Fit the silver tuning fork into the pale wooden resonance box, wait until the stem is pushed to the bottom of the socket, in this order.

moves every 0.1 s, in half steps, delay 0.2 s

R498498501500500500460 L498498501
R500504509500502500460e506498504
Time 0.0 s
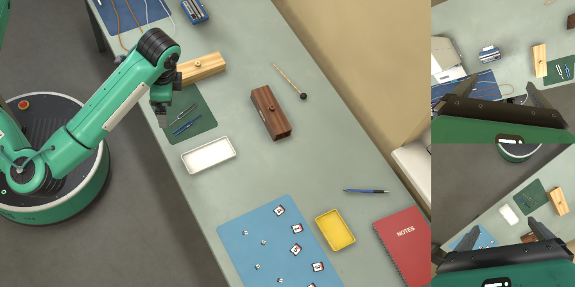C562 R474759414500600500501500600110e408741358 L488774547500600500498500400110e419735608

R501510522499508498460
R503520539500522496500e506474508 Le503500496
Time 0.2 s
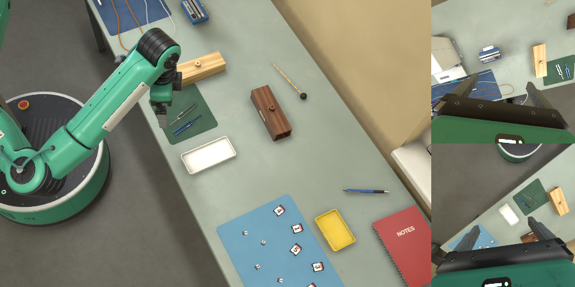C562 R474759414500600500502500600110e408740358 L488774547500600500498500400110e419735608

R505530548499542494500e507454510
R509536551498560490460e511466515
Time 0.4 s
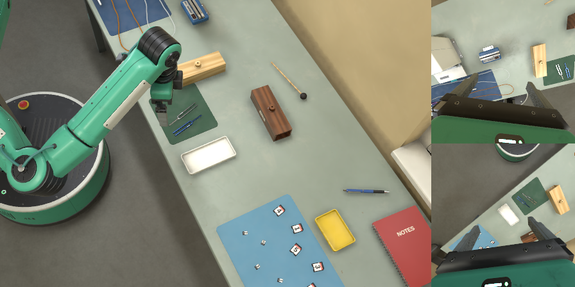C562 R475762418501600500508500600091e409739359 L488774547500600500498500400110e419735608

R510542553497568488460e520492524
R509544551497570488477
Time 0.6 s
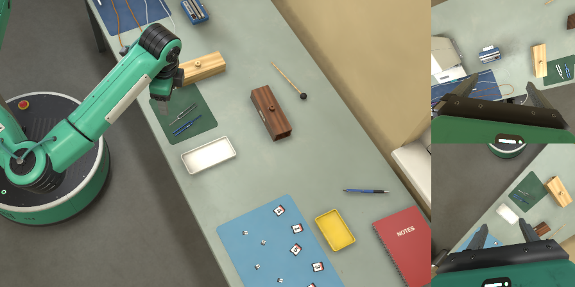C562 R476765423504600498529501596052e409734360 L488774547500600500498500400110e419735608

R508550549495574489500
R507552548493574490500
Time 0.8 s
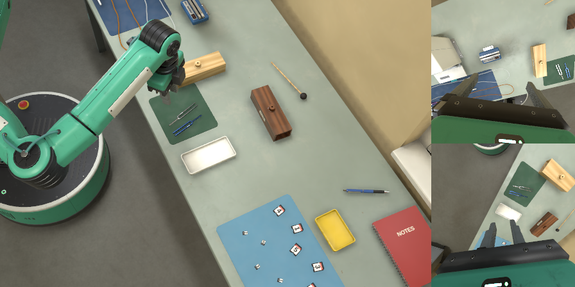C562 R477770428507600495552501586029e412735363 L488774547500600500498500400110e419735608

R505556548491574491500
R504556542490572494500
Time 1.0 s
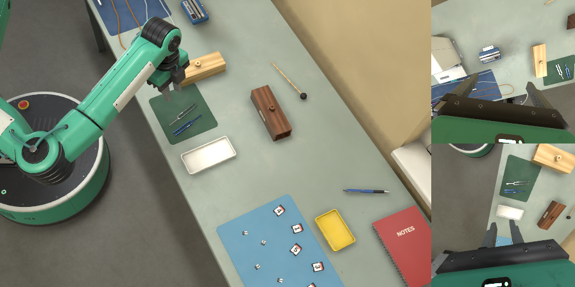C562 R478776433509599490573500569029e415736367 L488774547500600500498500400110e419735608

R504560540488570494500
R503564539488572494500e536520558
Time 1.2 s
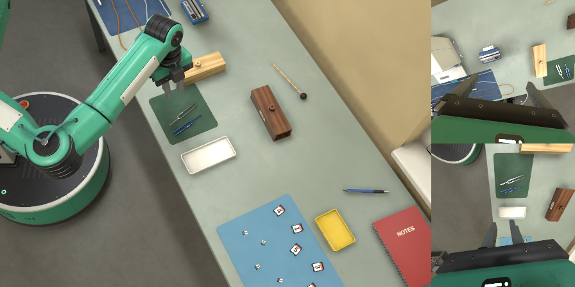C562 R479782438508599485588501548029e418739372 L488774547500600500498500400110e419735608

R500566538489572496500e534506559
R498566534488572499500e532510562
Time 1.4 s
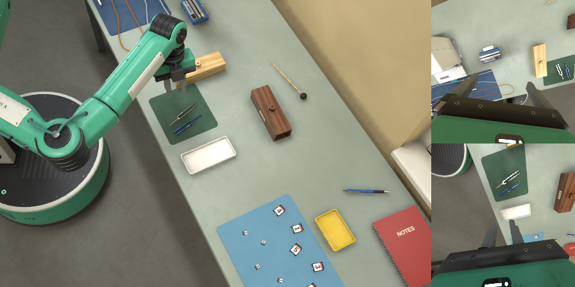C562 R479789442505598479597501524029e422741378 L488774547500600500498500400110e419735608

R497568532488572499500e531518565
R497572530487570502500e525520561
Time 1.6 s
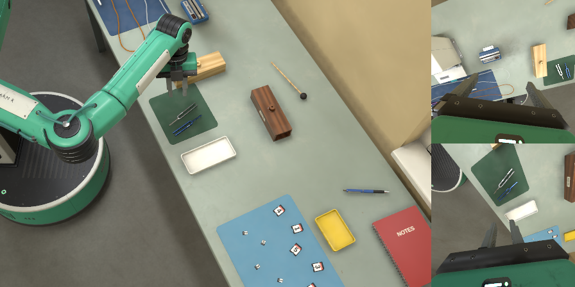C562 R480796446499597474600501498029e425741384 L488774547500600500498500400110e419735608

R497572526488570503500e522522560
R496576524491570504500e518540558
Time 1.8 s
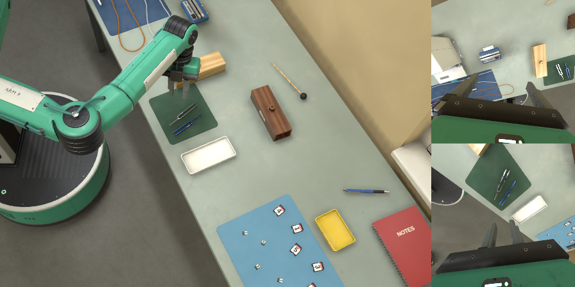C562 R479804449491595471596500472029e428743390 L488774547500600500498500400110e419735608

R495584522491568504500
R498590519493552503500
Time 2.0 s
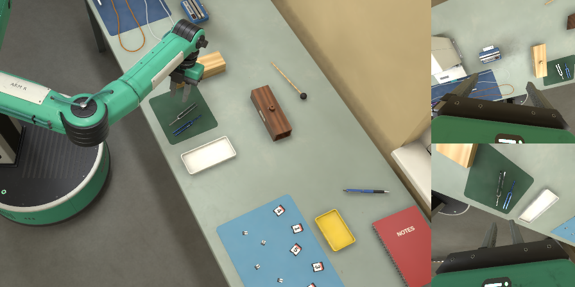C562 R479812452482594471586501449029e430747396 L488774547500600500498500400110e419735608

R498596514496528502500
R498582510
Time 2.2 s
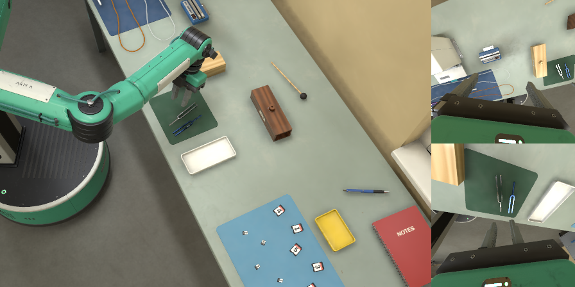C562 R479821454474593473574500433029e431753401 L488774547500600500498500400110e419735608

R497562504
R498532501
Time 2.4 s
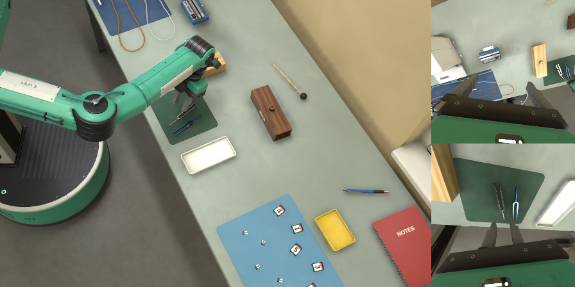C562 R479831455473592473571500429029e431758404 L488774547500600500498500400110e419735608

hold
hold
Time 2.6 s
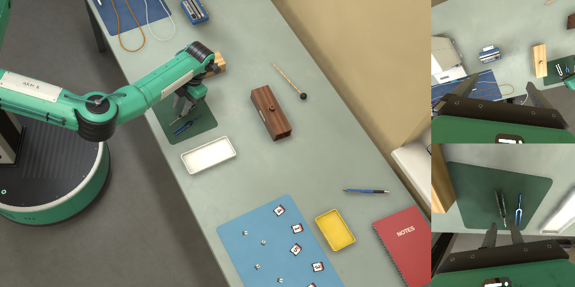C562 R479835456473593473571500429029e430760405 L488774547500600500498500400110e419735608

hold
R499498498500502500500
